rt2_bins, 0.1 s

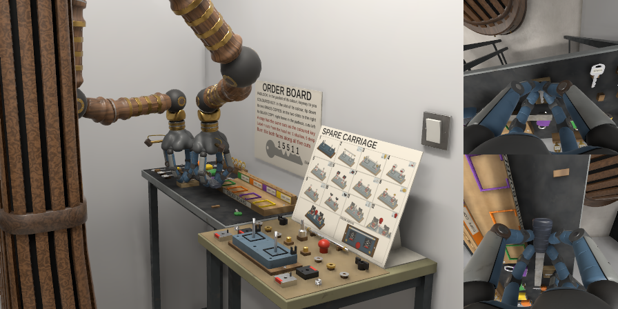R 501 201 54, 6 3 -100, -62 78 -1, 36, tips 0 -30 175, 26 8 175, 4 26 177, -25 -6 176. L 453 357 35, 6 -2 -100, -56 82 -5, 10, tips 0 9 178, 11 -3 179, -1 -20 180, -21 1 180. Base. Camera -354 -1538 598, 46 86 -23, 88 -47 0

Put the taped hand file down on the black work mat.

0 128 128 128 128 129 128 227 128 128 128 128 128 128 128 128 128 128 128 128 128 128 128 128 129 128 255 128 128 128 128 128 128 128 128 128 128 128 128 128 128 128
